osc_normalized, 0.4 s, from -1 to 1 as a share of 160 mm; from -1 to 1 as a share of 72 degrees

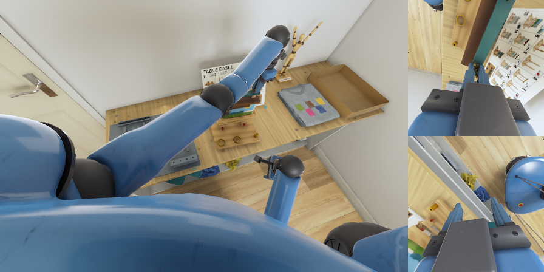R 360 -245 854, 25 -2 -97, -97 2 -25, 66. L 666 -114 1055, 1 0 -100, 82 57 0, 12. Base. Camera 94 14 1558, 47 10 -88, 21 -98 0

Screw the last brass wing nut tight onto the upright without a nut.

[0.000, 0.000, 0.000, 0.000, 0.000, 0.000, -0.41, 0.000, 0.004, 0.000, 0.002, -0.002, -0.654, 0.98, 0.000, 0.000, 0.000]
